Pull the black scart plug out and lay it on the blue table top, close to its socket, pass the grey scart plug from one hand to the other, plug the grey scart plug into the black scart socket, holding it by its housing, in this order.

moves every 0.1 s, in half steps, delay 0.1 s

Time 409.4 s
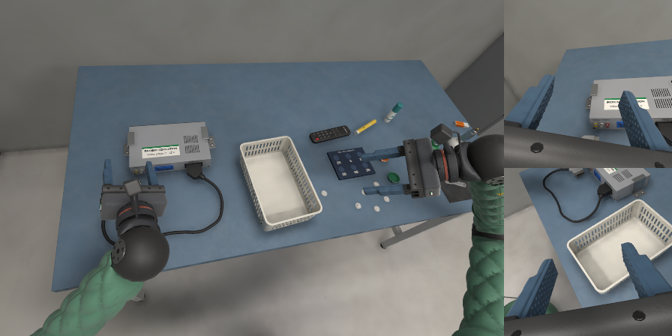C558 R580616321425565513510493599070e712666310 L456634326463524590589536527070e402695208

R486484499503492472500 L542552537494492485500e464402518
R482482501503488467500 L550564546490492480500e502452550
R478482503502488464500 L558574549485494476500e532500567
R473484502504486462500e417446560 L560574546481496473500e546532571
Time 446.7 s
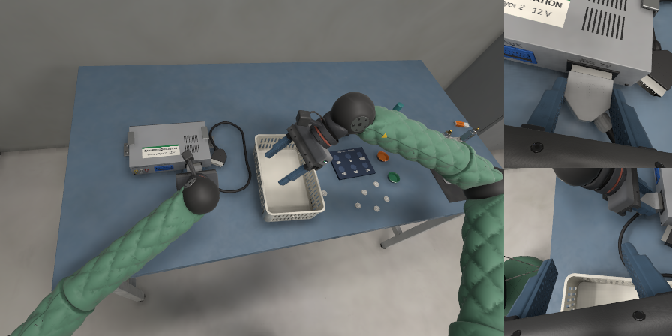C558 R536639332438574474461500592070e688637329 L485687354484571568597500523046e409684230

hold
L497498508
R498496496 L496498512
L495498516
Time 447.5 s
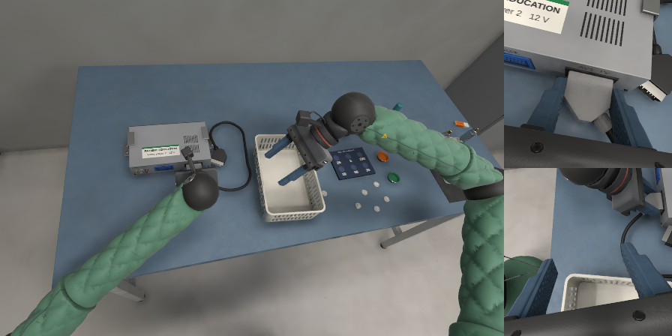C558 R536638332438574474461500592070e688637330 L484687355484572567597500523046e410684232

hold
L496498509
L496498502
L498498496
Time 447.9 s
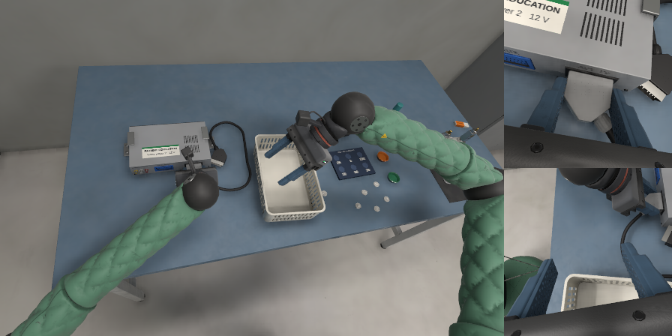C558 R536639332438574474461500592070e688637330 L484687355484572568597500523046e410684231

L499498494
L500498493
R499496494
hold
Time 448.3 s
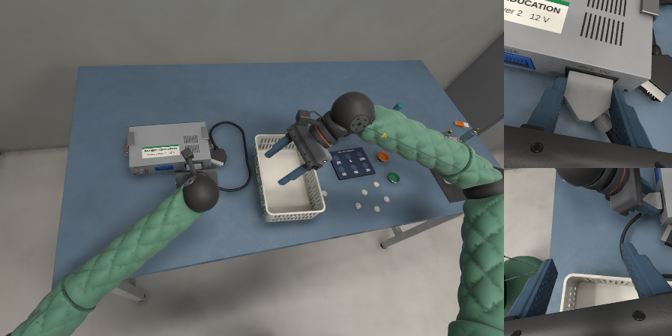C558 R536639332438574474461500592070e688637330 L484687355483570569597500523046e409685231

hold
L500498497498498499524
L498498499
hold
hold
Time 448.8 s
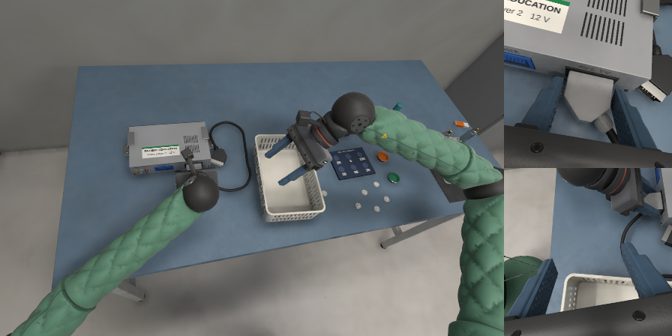C558 R536639332438574474461500592070e688637329 L484687355483571569597500524070e410685231

hold
R500496497 L500494497
L500486493
L503474487
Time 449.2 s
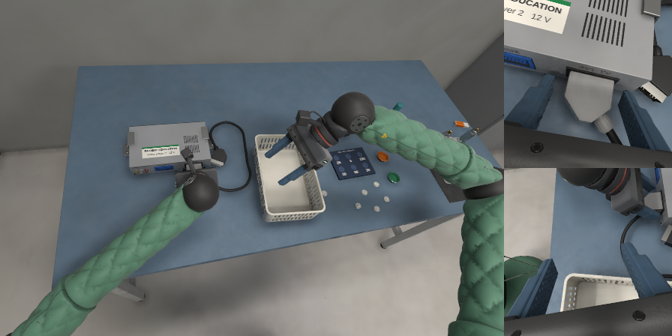C558 R536639332438574474461500592070e688637329 L484687355483571568597500524070e410684231

L503460480
L505448474e494476505
L508436463
L509428452
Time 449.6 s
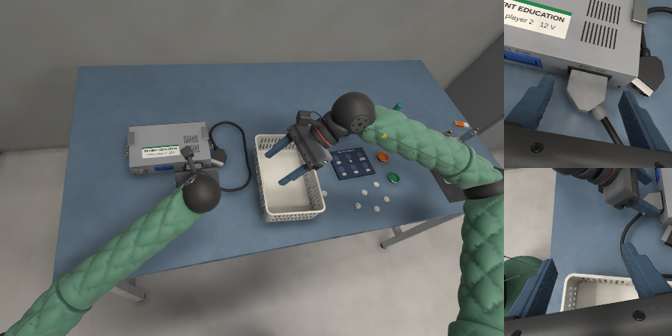C558 R536638332438574474461500592070e688637329 L485677350483571568597500524070e408679231

L512426441
L513430440
L511438446
L507450455
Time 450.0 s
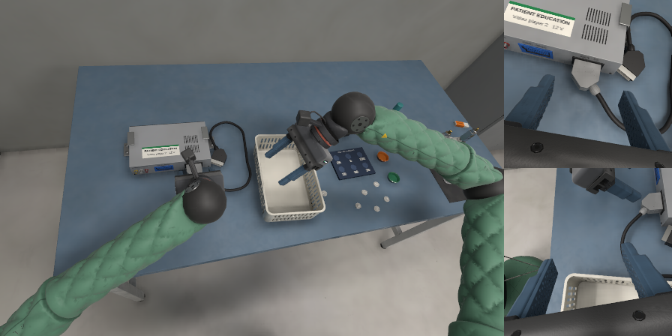C558 R536638332438574474461500592070e688637329 L488663338483571569597500524070e406673231

L506464466
L503474477
L503484487
hold
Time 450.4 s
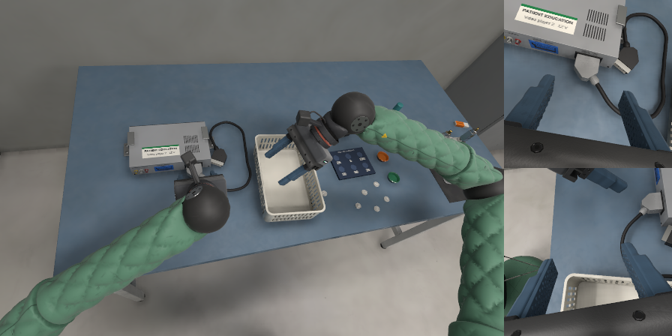C558 R536639332438574474461500592070e688637329 L489657333483571568597500524070e405671231

hold
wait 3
L501498496
hold
hold
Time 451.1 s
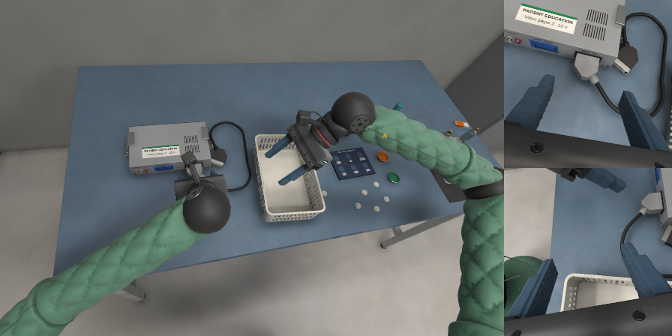C558 R536638332438574474461500592070e688637329 L489657333483571568597500524070e405671231

hold
hold
hold
hold
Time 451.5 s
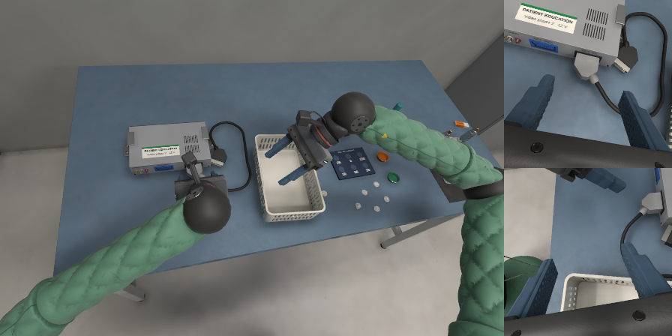C558 R536639332438574474461500592070e688637329 L489657333483571568597500524070e405671231

hold
hold
hold
hold
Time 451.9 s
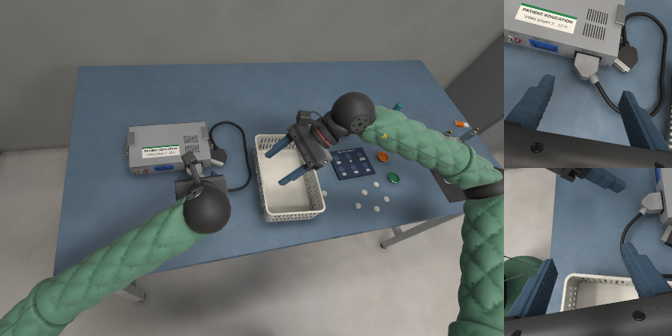C558 R536639332438574474461500592070e688637329 L489657333483571568597500524070e405671231

done
